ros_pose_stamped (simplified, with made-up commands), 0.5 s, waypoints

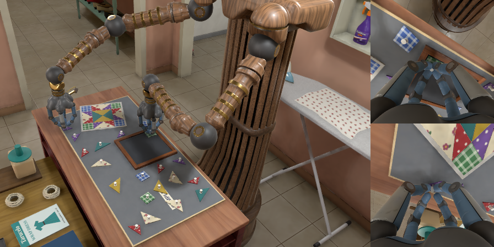R 825 -314 925, 0 1 -100, 29 96 0, 18, tips 0 -19 179, 18 0 179, 0 19 179, -18 0 179. L 455 -65 924, 0 0 -100, -98 22 0, 5, tips 0 11 179, 12 0 178, 0 -13 179, -12 0 178. Base. Camera 1103 1229 2078, -44 -66 -61, -86 51 6
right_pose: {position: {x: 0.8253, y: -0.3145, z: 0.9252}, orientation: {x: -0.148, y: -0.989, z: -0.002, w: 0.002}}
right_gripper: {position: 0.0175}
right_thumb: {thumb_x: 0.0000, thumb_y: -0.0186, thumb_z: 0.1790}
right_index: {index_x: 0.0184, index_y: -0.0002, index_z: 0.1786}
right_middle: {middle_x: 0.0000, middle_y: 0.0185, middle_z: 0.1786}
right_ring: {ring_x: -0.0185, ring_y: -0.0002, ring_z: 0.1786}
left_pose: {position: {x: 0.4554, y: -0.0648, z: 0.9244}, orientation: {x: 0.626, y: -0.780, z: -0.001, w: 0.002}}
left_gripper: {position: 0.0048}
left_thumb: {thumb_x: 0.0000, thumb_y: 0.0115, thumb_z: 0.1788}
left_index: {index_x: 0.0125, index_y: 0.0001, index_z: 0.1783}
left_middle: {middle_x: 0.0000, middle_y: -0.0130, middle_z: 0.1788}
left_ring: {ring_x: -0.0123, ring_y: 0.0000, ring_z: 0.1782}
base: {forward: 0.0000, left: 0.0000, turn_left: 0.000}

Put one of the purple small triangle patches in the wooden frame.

right_pose: {position: {x: 0.8248, y: -0.3147, z: 0.9140}, orientation: {x: -0.143, y: -0.990, z: -0.002, w: 0.000}}
right_gripper: {position: 0.0176}
right_thumb: {thumb_x: 0.0000, thumb_y: -0.0181, thumb_z: 0.1781}
right_index: {index_x: 0.0185, index_y: -0.0003, index_z: 0.1790}
right_middle: {middle_x: 0.0000, middle_y: 0.0188, middle_z: 0.1791}
right_ring: {ring_x: -0.0186, ring_y: -0.0002, ring_z: 0.1790}
left_pose: {position: {x: 0.4531, y: -0.0675, z: 0.9213}, orientation: {x: 0.622, y: -0.783, z: 0.000, w: 0.002}}
left_gripper: {position: 0.0000}
left_thumb: {thumb_x: 0.0000, thumb_y: -0.0005, thumb_z: 0.1720}
left_index: {index_x: -0.0028, index_y: 0.0002, index_z: 0.1690}
left_middle: {middle_x: 0.0000, middle_y: 0.0042, middle_z: 0.1688}
left_ring: {ring_x: 0.0029, ring_y: 0.0001, ring_z: 0.1688}
base: {forward: -0.0004, left: 0.0003, turn_left: 0.000}
